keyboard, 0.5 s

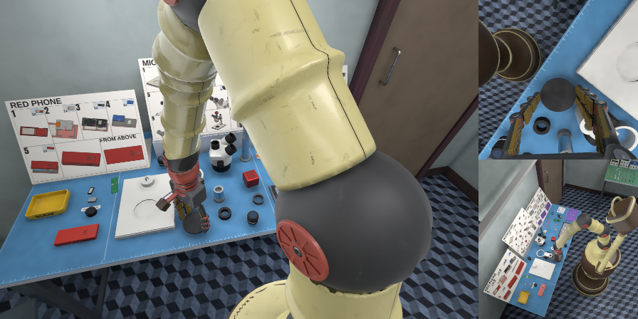R -133 660 417, 0 100 1, -79 0 61, 78. Base. Camera 695, 1 69 72, 100 -1 0

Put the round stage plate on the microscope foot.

> a69 r53 w18 e22 x8
